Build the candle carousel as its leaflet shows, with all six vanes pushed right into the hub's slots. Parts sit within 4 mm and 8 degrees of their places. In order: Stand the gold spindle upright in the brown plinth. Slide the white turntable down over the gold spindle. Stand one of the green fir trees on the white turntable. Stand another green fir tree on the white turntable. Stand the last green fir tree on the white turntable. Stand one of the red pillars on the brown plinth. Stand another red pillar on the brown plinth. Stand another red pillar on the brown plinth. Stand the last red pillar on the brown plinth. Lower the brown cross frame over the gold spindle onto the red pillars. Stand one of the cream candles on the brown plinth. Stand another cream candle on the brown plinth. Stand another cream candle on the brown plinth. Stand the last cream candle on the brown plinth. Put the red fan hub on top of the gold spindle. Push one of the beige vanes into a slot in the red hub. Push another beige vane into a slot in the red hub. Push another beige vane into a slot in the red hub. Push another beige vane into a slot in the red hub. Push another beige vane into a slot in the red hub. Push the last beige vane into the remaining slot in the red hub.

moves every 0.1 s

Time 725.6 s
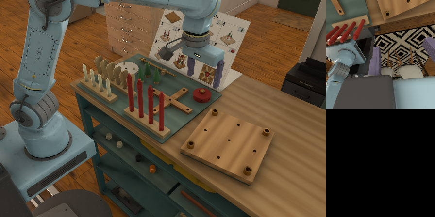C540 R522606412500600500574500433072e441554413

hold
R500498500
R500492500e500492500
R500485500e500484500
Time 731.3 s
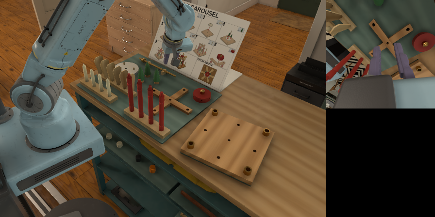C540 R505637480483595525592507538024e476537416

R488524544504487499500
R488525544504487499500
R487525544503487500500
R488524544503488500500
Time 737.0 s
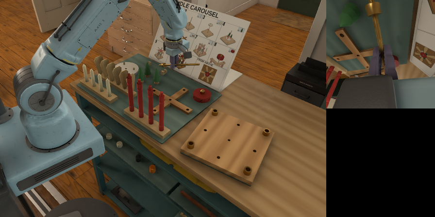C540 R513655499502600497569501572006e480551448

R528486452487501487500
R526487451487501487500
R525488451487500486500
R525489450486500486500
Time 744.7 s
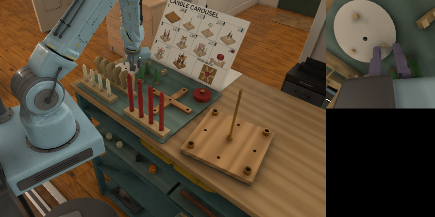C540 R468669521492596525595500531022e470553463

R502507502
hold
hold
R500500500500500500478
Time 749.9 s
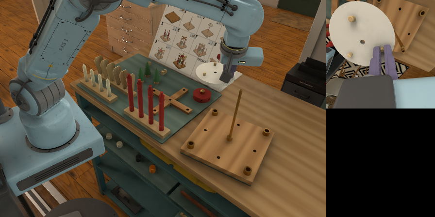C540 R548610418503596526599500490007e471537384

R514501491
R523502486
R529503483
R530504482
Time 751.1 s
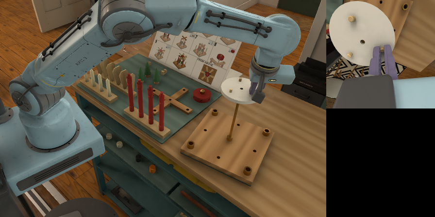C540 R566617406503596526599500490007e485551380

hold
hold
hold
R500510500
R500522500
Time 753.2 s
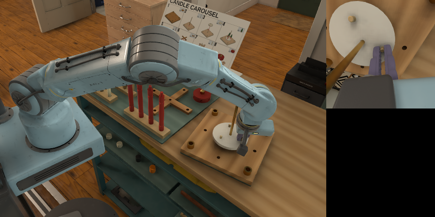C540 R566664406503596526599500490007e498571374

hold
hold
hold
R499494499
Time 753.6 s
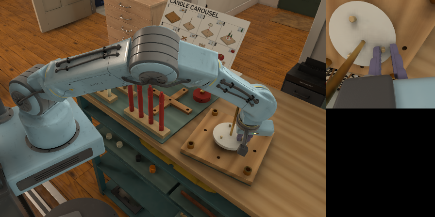C540 R566664406503596526600500491017e498571374

R498484497500501500500
R500480497500500500527
R506483501500498500500
R514489511500494501500
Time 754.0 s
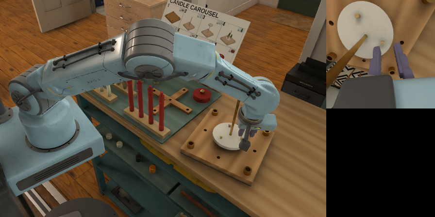C540 R566657406503596526600500491029e496567374

R522494525501489501500
R522499538502485501500
R515501547502482501500
R502500550501483500500
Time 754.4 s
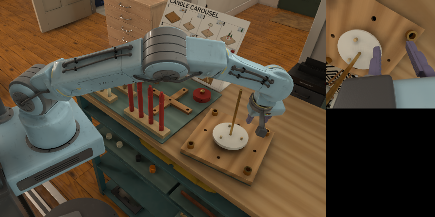C540 R575655421495596528599501512044e504576385

R490500551501484500500
R479501547501486500500
R472501543501487500500
R467499541502489500500
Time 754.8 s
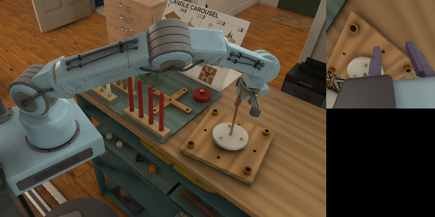C540 R569656439489595528595501532044e506574394

R464498540501490500500e494487509
R461498537501490501500e493486509
R460498534501491501500e493485510
R459498532501492500500
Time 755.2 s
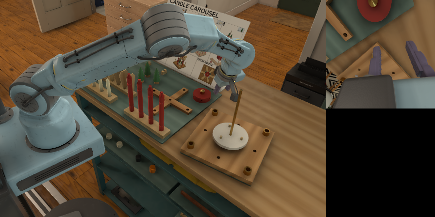C540 R550655458484595527588501548044e503568399

R458498530501492500500
R457497529501493501500
R455497530501493501500
R455497529501493500500
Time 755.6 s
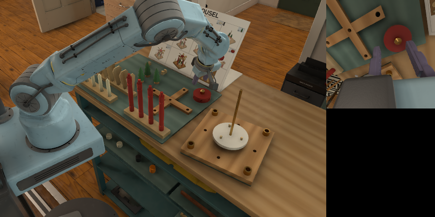C540 R531654472481595526582500558044e499561404

R456497527500493500500
R454497527500492501500
R454497527501492501500
R457499526501492500500
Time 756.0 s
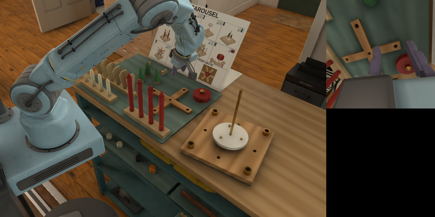C540 R511653484477594525574500567044e495556412

R460501524501493500500
R467504521501494501500
R479507513500496501500
R491507506500498500500
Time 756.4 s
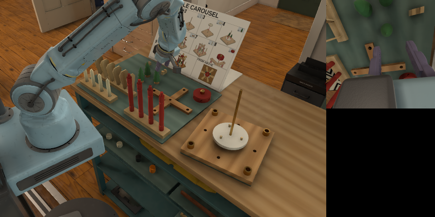C540 R497654493475594523568500573044e494555420

R497504503
hold
hold
hold
hold
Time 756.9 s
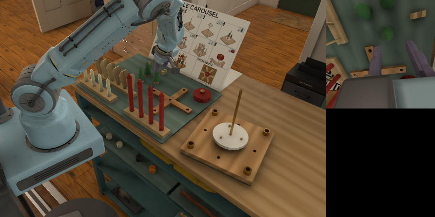C540 R496655494475594523567500574044e494555421

R497509502
R495519504
R493526506
R493527507
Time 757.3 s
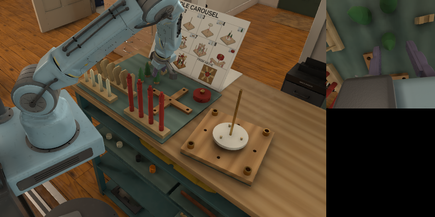C540 R494664496475594523567500574044e496559425

R495521506
R498514505
R500506503
hold
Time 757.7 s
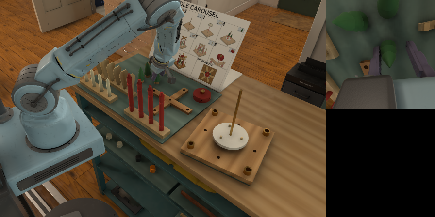C540 R493669498475594523567500574044e498563429

hold
R500501500500500500460
R500500500500500500460
R500500500500500500460
R500500500500500500466
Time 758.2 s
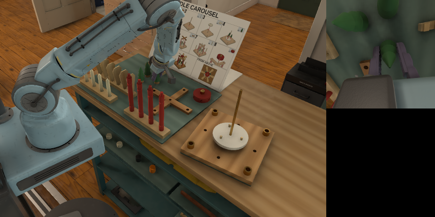C540 R493669498475594523567500574027e498563429

hold
hold
R500499500
R500494500
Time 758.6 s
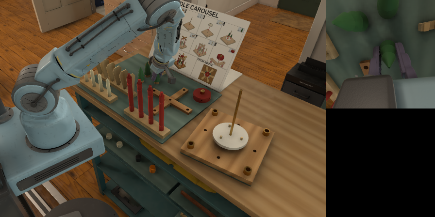C540 R493669498475594523567500574026e498563429

R500489500
R500485500
R500483500
R500486500
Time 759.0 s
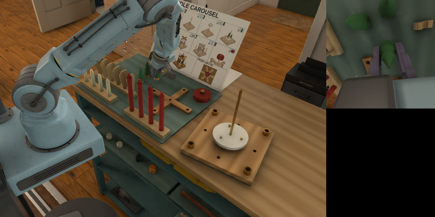C540 R493663498475594523567500574026e496559427

R500491500
R500495500
R500498500
hold
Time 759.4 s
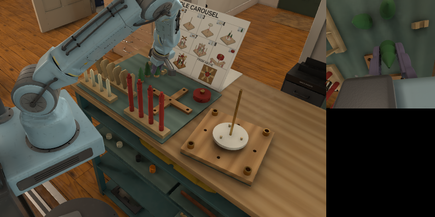C540 R493660498475594523567500574026e495558426

hold
R506499493
R512497485500502500500
R521494477500504500500
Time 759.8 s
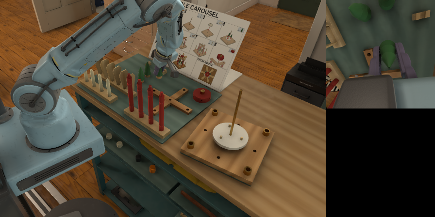C540 R497659493475594524569500572026e495557423

R529492471500504500500
R536491468500504500500
R539490470500504500500
R540490472500503500500
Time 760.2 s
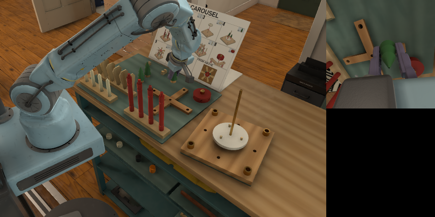C540 R513655480477594525573500568026e496557410

R543491472500503500500e506509474
R542493472
R542495472500502500500
R542496471
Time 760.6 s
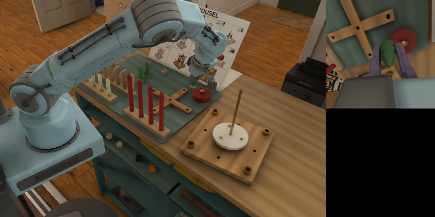C540 R529652469478594526575500566026e499561400

R541498469500501500500
R540499467
R538499467500501500500
R537500465
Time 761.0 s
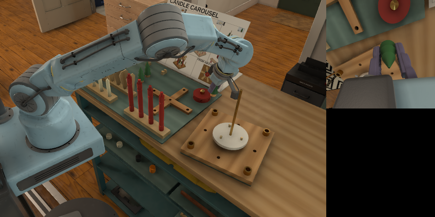C540 R546651454478594527576500565026e502567394

R536501463
R533501461
R531500460
R528500457499501500500
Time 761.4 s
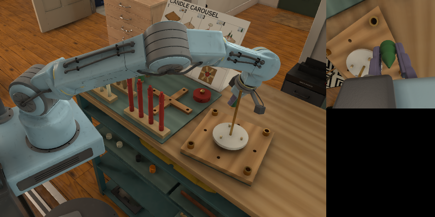C540 R563651434478594527577500564026e504574389

R523501456
R517501454
R510500452
R498501456e493501473
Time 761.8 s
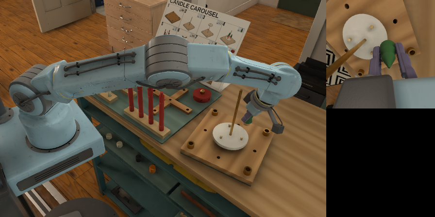C540 R569652416478594526577500564026e505579383

R488503462
R487505476
R490507489
hold
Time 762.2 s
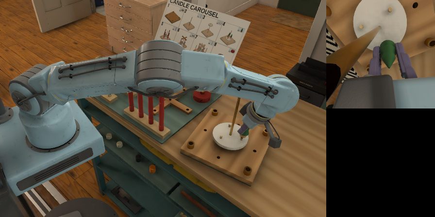C540 R564654405478594526577500564026e501577373

R498502499
hold
R500500500
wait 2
R500501500
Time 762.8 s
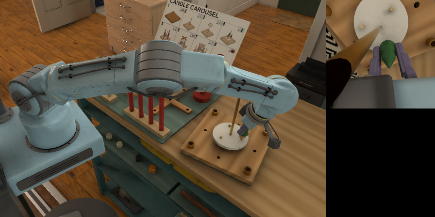C540 R564654405478594526577500564026e501577373

R500503500
R500505500
R500506500
R500507500500501499500
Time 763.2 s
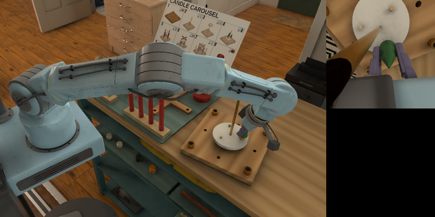C540 R564657405478594526577500564026e501578373

R500508500
R500505500
hold
R500500500
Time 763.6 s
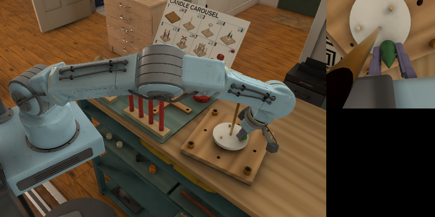C540 R564658405479594526577500563026e501579372

hold
R500500500500500500510
R500500500500500500509
hold
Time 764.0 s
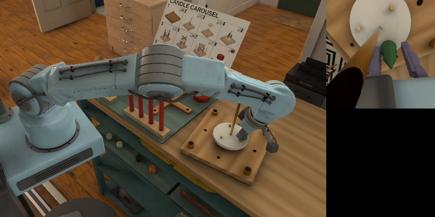C540 R564658405479594526577500563035e501579372

hold
R500499499
R501490496
R503479493500500500509
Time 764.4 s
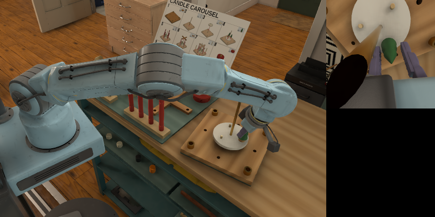C540 R564655403479594526577500563035e501578372

R506470491
R508468493
R510473501499500500500
R511481511498501499500
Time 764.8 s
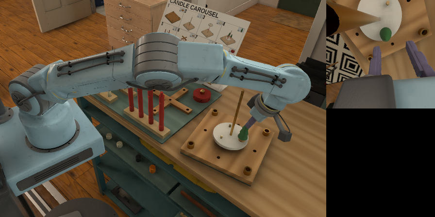C540 R568643402480595525578500563044e500574375

R509489527497501498500
R504495540496501497500
R496499547496501497500
R489502548496501496500
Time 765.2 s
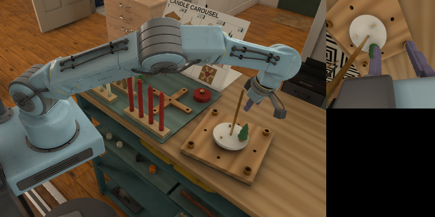C540 R569641417483596521579500562044e502571384

R482504546495501496500
R478505544496501497500e494484517
R475506543497501497500e494486516
R472506541497501497500e493485518
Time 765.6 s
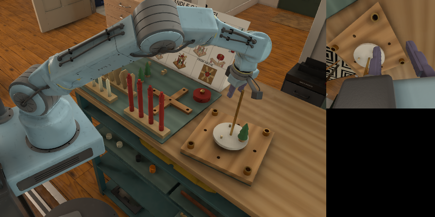C540 R558644439489598514580500561044e499564393

R470505540496501497500e492484521
R468506539496501497500
R467506537497501498500
R466506537497501498500
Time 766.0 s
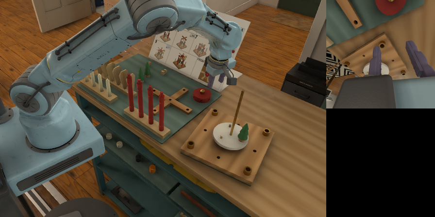C540 R546646455492599510580500559044e496557403

R466505536496501497500
R464505536496501497500
R463505535497501497500
R463505534497501498500
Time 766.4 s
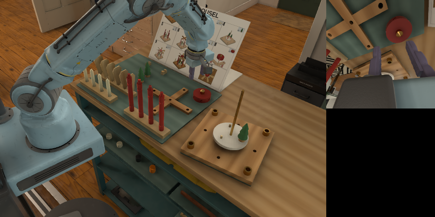C540 R530649471497600504581500558044e491551415

R463504533496501498500
R462503533496501497500e488493531
R463503532496500497500
R462503532496501497500
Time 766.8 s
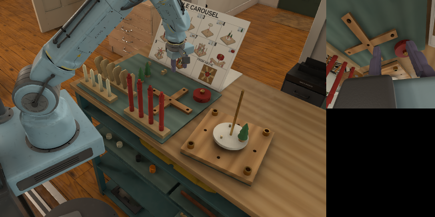C540 R514650485501600498582500557044e486548429

R461503533496501497500
R461502532496501497500
R461502530496501497500
R461502530496501497500
